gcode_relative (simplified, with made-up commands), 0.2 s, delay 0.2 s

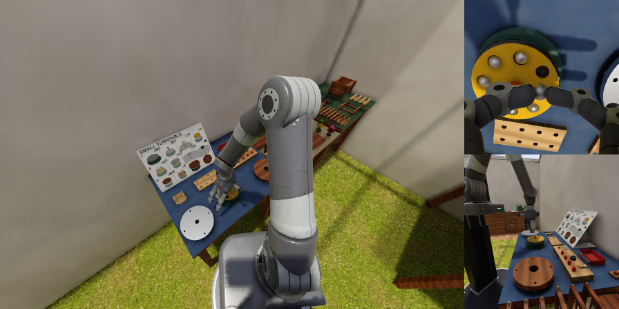R 431 146 903, 0 1 -100, -69 72 1, 11, tips 0 -20 158, 30 102 174, 0 15 160, -30 97 175. Base. Camera 17 150 1703, 66 -6 -75, -9 -100 0

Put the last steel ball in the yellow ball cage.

G91 G1 X0.2 Y0.0 Z-7.6 A0.0 B0.0 C0.0 S0.0
